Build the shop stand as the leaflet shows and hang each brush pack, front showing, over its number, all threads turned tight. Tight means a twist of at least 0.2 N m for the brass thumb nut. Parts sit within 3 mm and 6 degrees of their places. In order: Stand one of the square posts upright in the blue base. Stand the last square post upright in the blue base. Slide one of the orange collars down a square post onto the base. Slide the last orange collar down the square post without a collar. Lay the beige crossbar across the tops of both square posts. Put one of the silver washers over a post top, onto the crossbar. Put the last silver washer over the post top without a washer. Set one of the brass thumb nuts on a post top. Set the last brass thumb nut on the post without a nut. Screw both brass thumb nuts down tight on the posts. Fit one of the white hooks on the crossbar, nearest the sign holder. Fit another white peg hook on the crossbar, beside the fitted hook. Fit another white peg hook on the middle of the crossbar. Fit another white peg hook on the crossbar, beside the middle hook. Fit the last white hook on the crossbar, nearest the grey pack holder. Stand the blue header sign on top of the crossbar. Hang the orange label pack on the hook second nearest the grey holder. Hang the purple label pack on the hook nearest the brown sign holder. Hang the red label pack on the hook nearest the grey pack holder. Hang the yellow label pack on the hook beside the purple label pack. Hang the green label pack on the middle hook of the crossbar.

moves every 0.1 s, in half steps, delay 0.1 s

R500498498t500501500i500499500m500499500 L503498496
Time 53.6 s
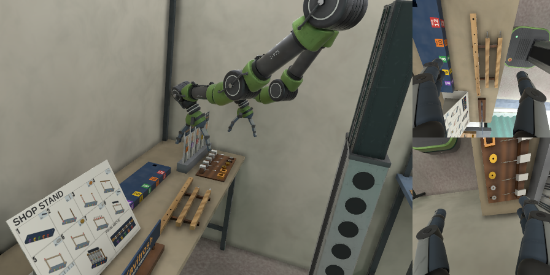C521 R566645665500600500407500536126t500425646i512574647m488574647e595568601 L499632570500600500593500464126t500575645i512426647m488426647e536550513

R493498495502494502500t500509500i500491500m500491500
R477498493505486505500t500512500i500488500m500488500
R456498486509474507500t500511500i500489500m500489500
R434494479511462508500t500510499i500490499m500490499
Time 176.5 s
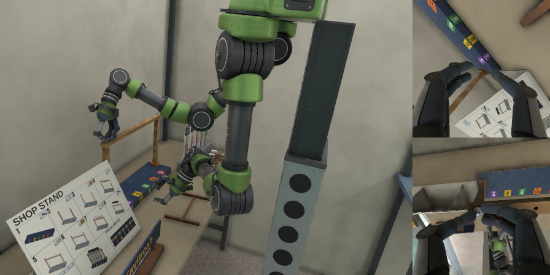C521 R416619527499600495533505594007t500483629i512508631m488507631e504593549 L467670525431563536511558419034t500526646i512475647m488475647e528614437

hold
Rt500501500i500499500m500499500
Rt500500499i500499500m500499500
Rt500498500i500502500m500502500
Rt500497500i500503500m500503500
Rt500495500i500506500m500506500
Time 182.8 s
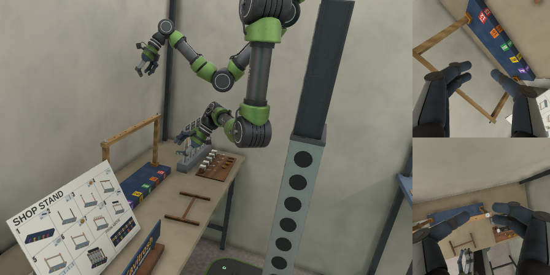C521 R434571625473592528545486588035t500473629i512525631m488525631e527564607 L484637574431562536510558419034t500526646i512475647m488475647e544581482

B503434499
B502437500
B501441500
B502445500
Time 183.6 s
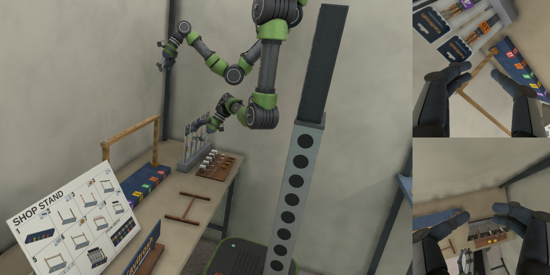C521 R450571671473592528545486588035t500473629i512525631m488525631e544564654 L500637619431562536510558419034t500526646i512475647m488475647e560581529

B501483500
B500491500
hold
hold
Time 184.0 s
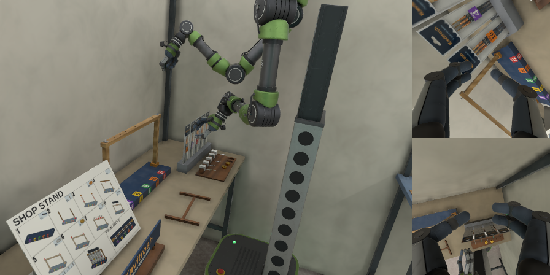C521 R452571677473592528545486588035t500473629i512525631m488525631e546564661 L502637625431562536510558419034t500526646i512475647m488475647e563581536

hold
hold
hold
L507504505504492499500
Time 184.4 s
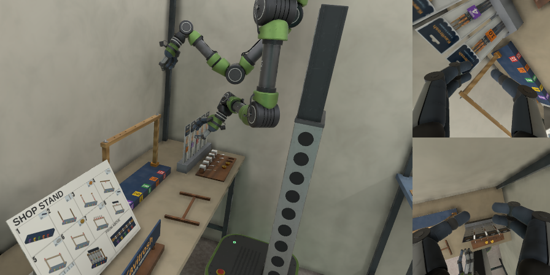C521 R452571676473592529545486588035t500473629i512525631m488525631e546564661 L502637624431562536510558419034t500526646i512475647m488475647e563581536

L513510508509484495500
L519520509516472490500
L525526511522462487500
L530532516526452485500
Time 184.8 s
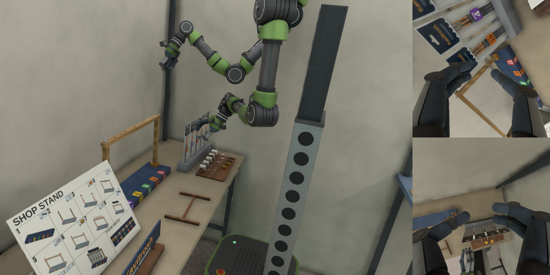C521 R452571676473592528545486588035t500473629i512525631m488525631e546564662 L504639626429563532520562424034t500526646i512475647m488475646e562581538

L535534521528446484500
L537536521529444482500
L539536524529442482500
L539536522529442482500
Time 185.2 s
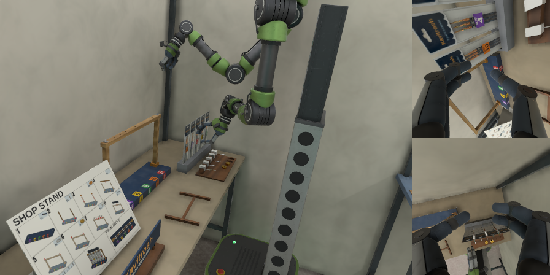C521 R452571676473592528545486588035t500473629i512525631m488525631e546564662 L509645629427565520547570446034t500526646i512475647m488475647e560582544

L539534522529442482500
L540534520527442480500
L537534521527440480500
L537534523527440480500
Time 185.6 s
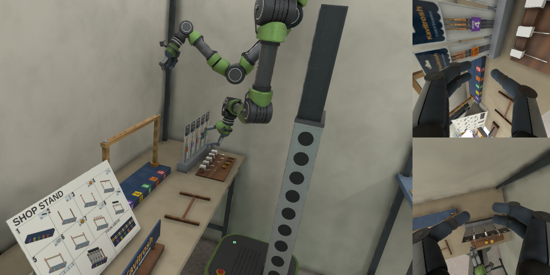C521 R452571676473592528545486588035t500473629i512525631m488525631e546564662 L516651633430571506568570478034t500526646i512475647m488475647e559582550

L537534523527440481500
L539532522527440481500
L539532522525440479500
L539532522525440479500
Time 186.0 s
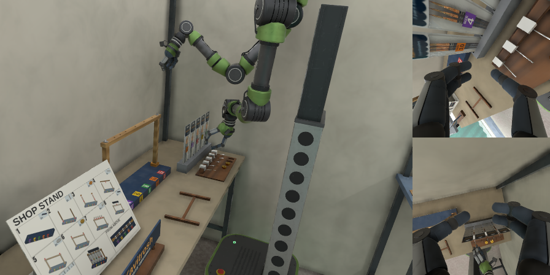C521 R452571676473592528545486588035t500473629i512525631m488525631e546564662 L522658636438578493577562515034t500526646i512475647m488475647e558581555

L539532524525440479500
L539532524525440479500
L537532521525440479500
L537530521523440479500
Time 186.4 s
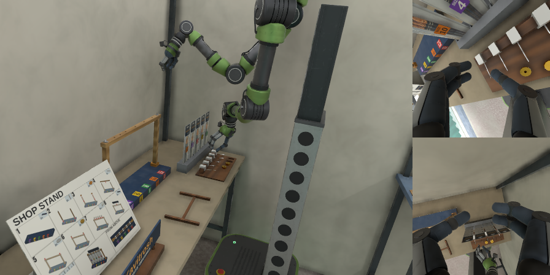C521 R452571676473592528545486588035t500473629i512525631m488525631e546564662 L529664640452586485572548551034t500526646i512475647m488475647e558581558

L537530521523440479500
L537530521523442479500
L537532521523442477500
L537532521523442477500
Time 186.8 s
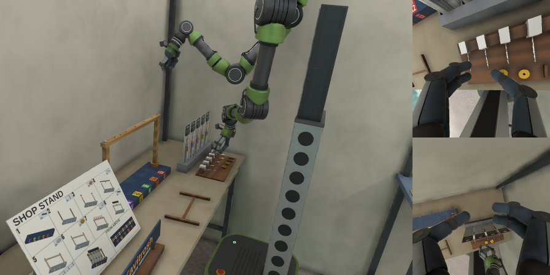C521 R452571676473592528545486588035t500473629i512525631m488525631e546564662 L536669644469594483553532578034t500526646i512475647m488475647e557581560

L535532521523440477500
L534530519523442477500
L532528517523446477500
L526528514519456480500
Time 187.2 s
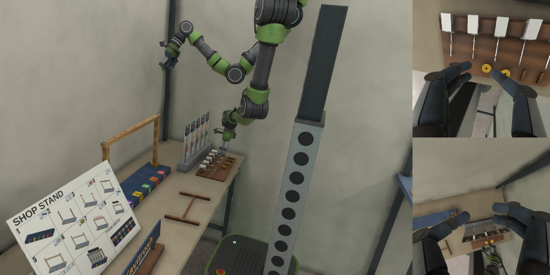C521 R452571676473592528545486588035t500473629i512525631m488525631e546564662 L542675648488599488525514596034t500526646i512475647m488475647e557581561

L523528511516464484500
L515534508512476488500
L510538503507484493500
L504530501
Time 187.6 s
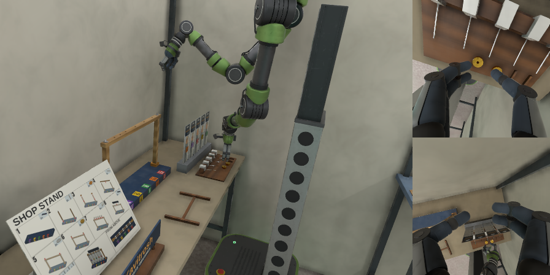C521 R452571676473592528545486588035t500473629i512525631m488525631e546564662 L546680650499600496506504600034t500526646i512475647m488475647e557581561

hold
L502504500
hold
hold
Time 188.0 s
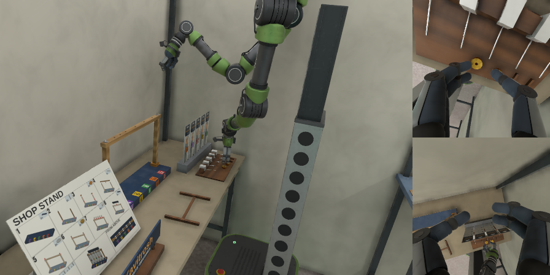C521 R452571676473592528545486588035t500473629i512525631m488525631e546564662 L546683651500600496504504600034t500526646i512475647m488475647e557580563

hold
L501510492
L500520486500502500500
L498530484
L500532488
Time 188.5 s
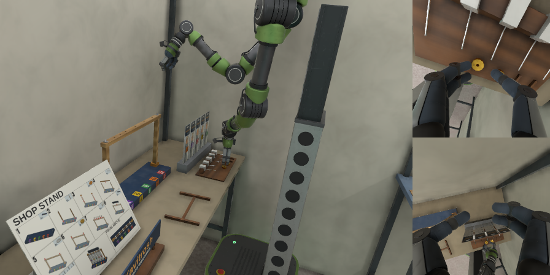C521 R452571676473592528545486588035t500473629i512525631m488525631e546564662 L546686649500600496505504600034t500526646i512475647m488475647e557580563

L501534494502502500500
L500532498
L500522498
hold
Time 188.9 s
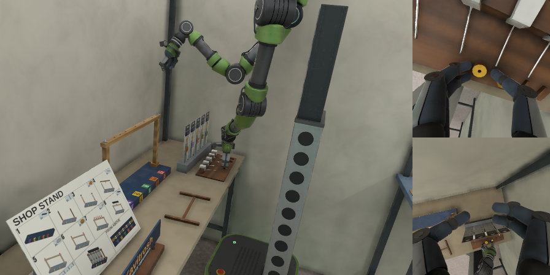C521 R452571676473592528545486588035t500473629i512525631m488525631e546564662 L545691648500600497506503600034t500526646i512475647m488475647e556580567

hold
L502498500t500496500i500505500m500504500
Lt500492500i500508500m500508500
Lt500496499i500503499m500503499
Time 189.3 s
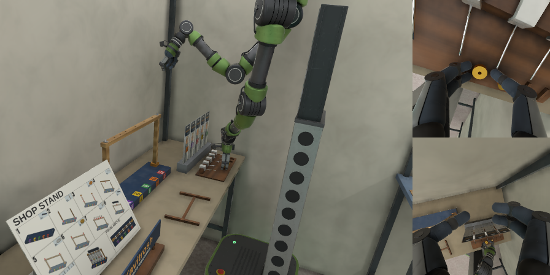C521 R452571676473592528545486588035t500473629i512525631m488525631e546564662 L545692648500600497506503600031t500524646i512476647m488476647e556579568

Lt500497500i500503500m500502500
Lt500495500i500505500m500505500
Lt500496500i500504500m500504500
Lt500496500i500505500m500504500
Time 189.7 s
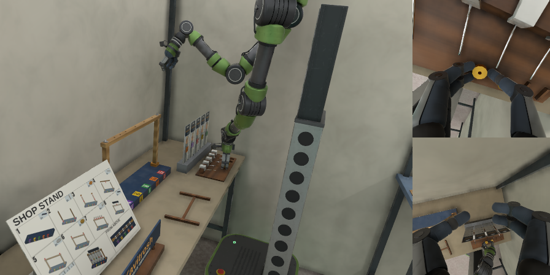C521 R452571676473592528545486588035t500473629i512525631m488525631e546564662 L545692648500600497506503600021t500519646i512481647m488481647e556579568

Lt500497499i500502499m500501499
Lt500493497i500505498m500504498
Lt500489496i500508497m500507498
Lt500489496i500509497m500508498
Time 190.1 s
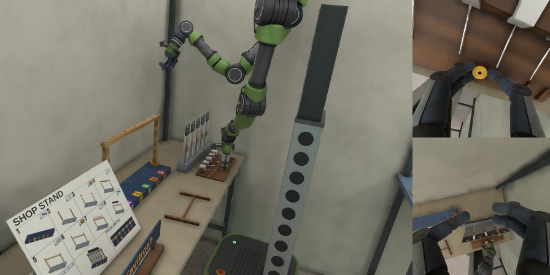C521 R452571676473592528545486588035t500473629i512525631m488525631e546564662 L545692648500600497506503600019t500518645i512482647m488482646e556579568

L500486498
L500474498
L502464498m500508497
L502466498
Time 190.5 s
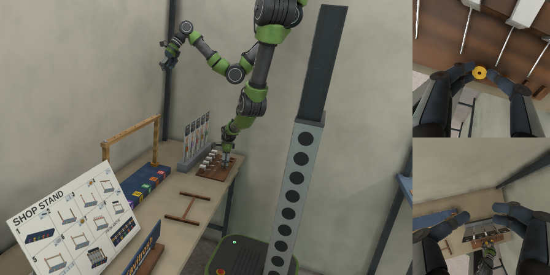C521 R452571677473592528545486588035t500473629i512525631m488525631e546564662 L545690648500600497506503600018t500517645i512482647m488482647e556580566

L502474498
hold
hold
hold
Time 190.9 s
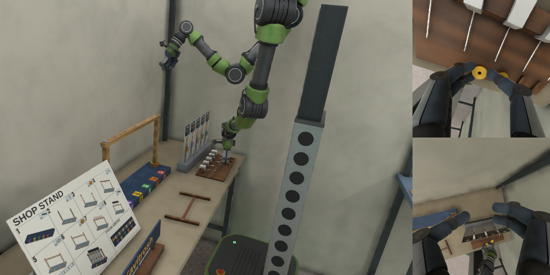C521 R452571676473592528545486588035t500473629i512525631m488525631e546564662 L545686648500600497506503600018t500517645i512482647m488482646e557580562

hold
Rt500498502i500502502m500502502
Rt500487511i500512510m500512510
Rt500470517i500530517m500530517
Rt500459514i500537514m500537514
Rt500465506i500533507m500533507
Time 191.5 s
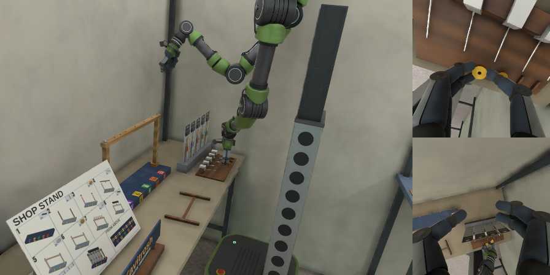C521 R452571676473592528545486588059t500461640i512537641m488537641e546564662 L545686648500600497506503600018t500517645i512482647m488482646e557580562

Rt500480500i500518501
Rt500491499i500512499m500512499
Rt500497499m500506499
hold
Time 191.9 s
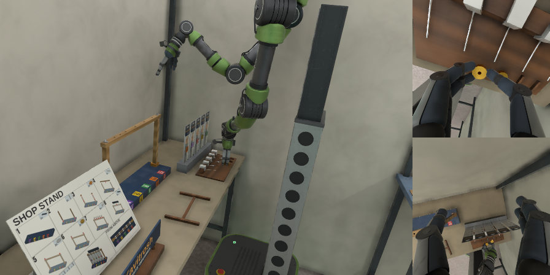C521 R452571676473592528545486588126t500426646i512570648m488571648e546564662 L545686648500600497506503600018t500517645i512482647m488482646e557580562

R509504495502496500500t500508500i500491500m500492500 L497490495500498500500
R521518491506486499500t500512500i500488500m500488500 L487474490500494500500
R538536485514474500500t500512500 L469458479500490500500
R558552478520462499500t500511499i500491499m500491499 L446446464500484500500
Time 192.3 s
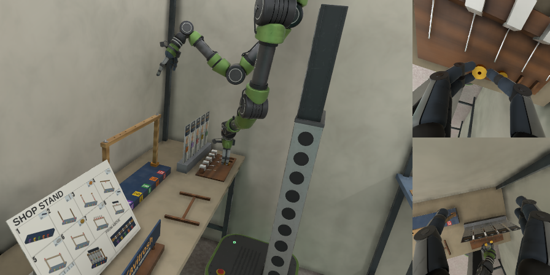C521 R453572676472592529543485589117t500432646i512566648m488567648e547565661 L545685648500600497504503600018t500517645i512482647m488482646e557581561

R575566472524452499500t500511499i500490499m500490499 L428446450500478500500
R585576469529444498500t500511500i500489500m500490500 L416452438500474500500
R593584468529440496500t500512500i500489500m500489500 L409462429500470502500
R595586469531438496500t500513500i500488500m500488500 L405468424498468502500
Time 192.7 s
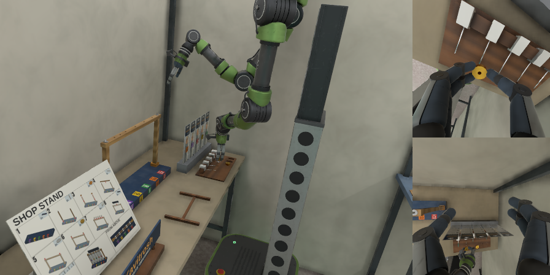C521 R464582672465588533519472594092t500446645i512554647m488555647e560573658 L534676641501600497493503600018t500517645i512482647m488482646e559582551

R599588469529436496500t500512500i500488500m500489500 L406472422498468502500
R599586469529436496500t500512500i500488500m500489500 L406474422498468502500
R599586471529436494500t500512500i500488500m500488500 L408476421500468502500
R599584471527436492500t500512500i500488500m500488500 L408476419500466502500
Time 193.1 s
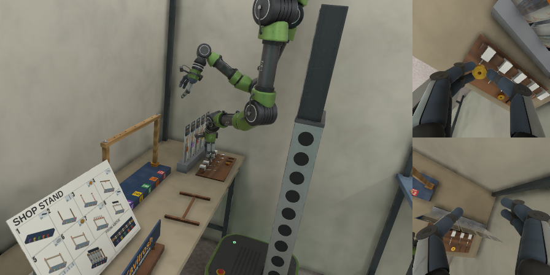C521 R480597667454582533484456588065t500460645i512541647m488542647e581580654 L517671628501600497475503597018t500517645i512482647m488482646e562581544

R599582471527434492500t500510500i500488500m500488500 L409474417500466502500
R599576471525434491500t500505500i500495500m500495500 L409474417498468502500
R599574473524434489500t500503500i500495500m500494500 L413474413498468502500
R598570475522434487500t500503499m500498499 L415474412498468502500
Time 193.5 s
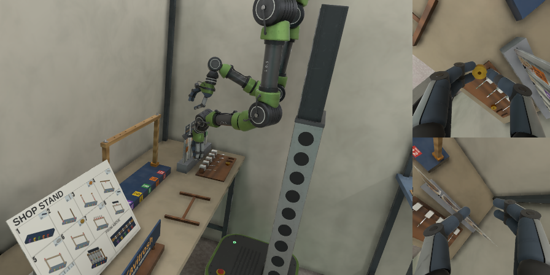C521 R497612662446580526451444567040t500472646i512528647m488529647e601582651 L502666614502600498456503590018t500517645i512482647m488482646e566581542

R594572477521436483500t500506499i500495499m500495499 L419472412498468502500
R592576480521436479500t500502500i500499500m500498500 L423474415498468502500
R587584484518438474500t500499500 L434476424498472502500
R584596489517438468500 L446482438498478502500
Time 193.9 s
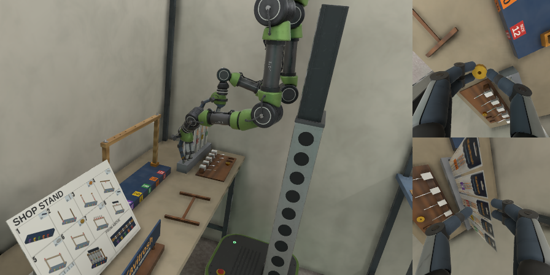C521 R513624658445582515426443535032t500476645i512525646m488526646e616580650 L488662599502600498440503580018t500517645i512482647m488482646e568581543

R579606495513440463500 L464486457498486502500
R577616501510444459500
R576622504508446457500 L493496491
R578624509506450456500
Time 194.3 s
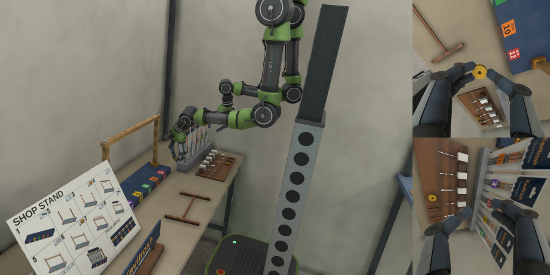C521 R527642657459591505409458501035t500474645i512526647m488526647e620579650 L480659591502600497432503573018t500517645i512482647m488482646e567581545

R579624511506452456500
R583622512503454460500
R581614511503458464500
R573602512502462472500
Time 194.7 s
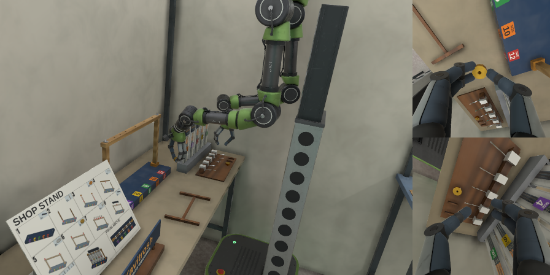C521 R540664658482598499406483472035t500474645i512526647m488526647e616580650 L480659590502600497432503573018t500517645i512482647m488482646e567581545

R555586510503472480500
R538570505502482488500
R520550501
hold
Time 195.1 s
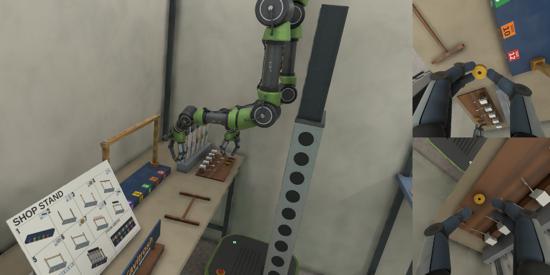C521 R551680660496600498411496455035t500474645i512526647m488526647e612581650 L480659590502600497432503573018t500517645i512482647m488482646e567581545

hold
hold
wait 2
R502500500
R500500500
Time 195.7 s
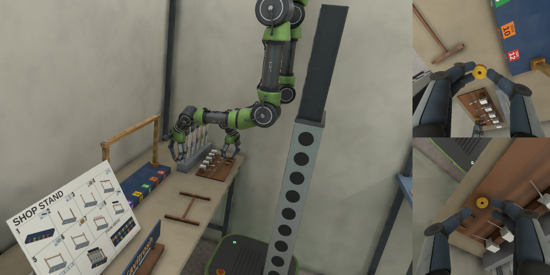C521 R552684660497600498411497454035t500474645i512526647m488526647e611581651 L480659590502600497432503573018t500517645i512482647m488482646e567581545

hold
hold
hold
R502512498
R502524498
